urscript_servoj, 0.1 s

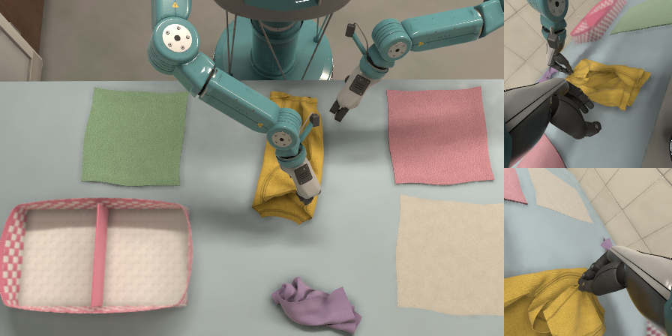R joints 98 3 -110 68 62 -45 53, 617 48 830, 3 -5 -100, 87 48 0, 0, tips 14 40 125, 21 47 124, 5 50 126. L joints 71 59 -78 138 47 -66 56, 400 144 855, -11 -8 -99, -89 46 6, 29, tips 15 -24 124, 21 -69 125, 4 -69 125. Torso joints 241. Base. Camera 856 -67 2042, -23 -1 -97, -1 100 0
servoj([1.7128, 0.0573, -1.9200, 1.1946, 1.0783, -0.7929, 0.9268]) # right
rq_move(255) # right
set_thumb([0.014, 0.040, 0.125]) # right
set_index([0.021, 0.047, 0.124]) # right
set_middle([0.005, 0.050, 0.126]) # right
servoj([1.2356, 1.0312, -1.3636, 2.4010, 0.8133, -1.1495, 0.9842]) # left
rq_move(177) # left
set_thumb([0.015, -0.024, 0.124]) # left
set_index([0.021, -0.069, 0.125]) # left
set_middle([0.004, -0.069, 0.125]) # left
set_torso([0.241])
set_base([0.000, 0.000, 0.0000])

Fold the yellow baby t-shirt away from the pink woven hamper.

servoj([1.6916, 0.0360, -1.9283, 1.1695, 1.0501, -0.7876, 0.9401]) # right
set_thumb([0.019, 0.074, 0.109]) # right
set_index([0.018, 0.027, 0.114]) # right
set_middle([0.005, 0.039, 0.120]) # right
rq_move(176) # left
set_base([0.000, 0.000, 0.0001])
